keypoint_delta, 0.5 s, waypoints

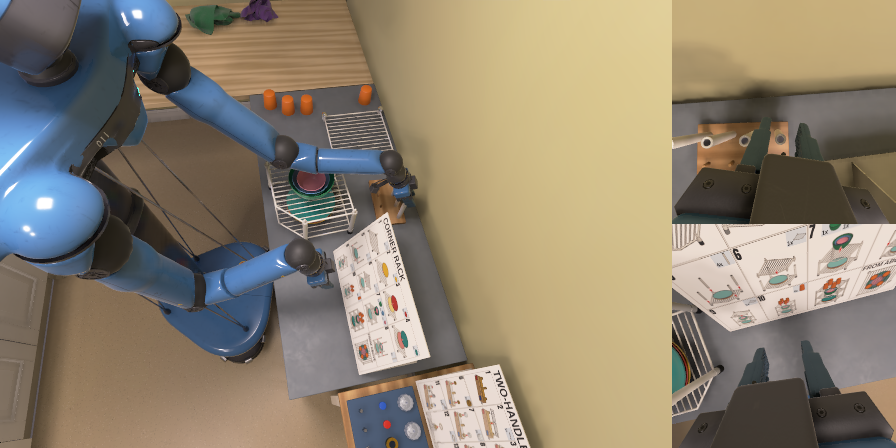R 46 1013 319, 33 94 4, 13 0 -99, 44. L 333 1043 615, 50 87 -3, -6 0 -100, 34. Base. Camera 1997, 6 90 44, 100 -7 0

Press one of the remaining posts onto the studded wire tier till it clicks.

R500500500500500501500500501 L502545501498501500499500500 B500500500
